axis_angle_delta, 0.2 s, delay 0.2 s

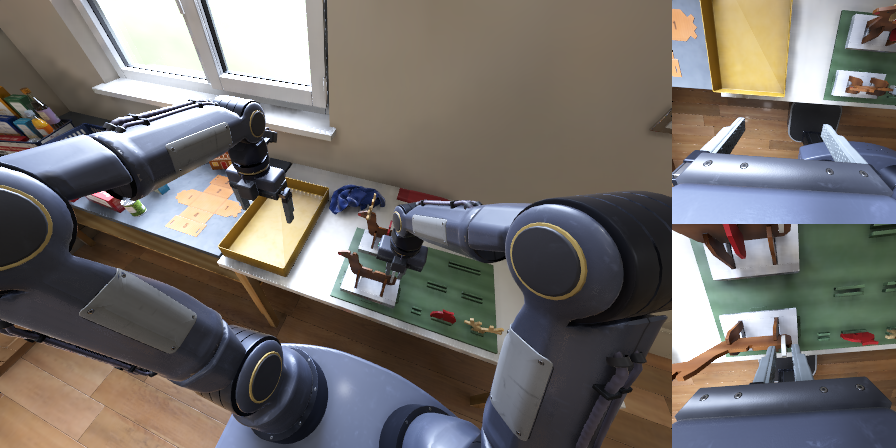R 407 -6 141, 0 0 -100, 1 -100 0, 22. L 358 320 315, 0 0 -100, 0 -100 0, 110. Base. Camera 44 28 746, 60 22 -77, 35 -94 0

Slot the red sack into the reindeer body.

right position: -0.2 -1.7 3.3; rotation: 0.00 0.00 1.00 10.0; gripper: 3.0
left position: 0.0 0.0 0.0; rotation: 0.69 -0.73 0.01 0.1
base: 0.0 0.0 0.0
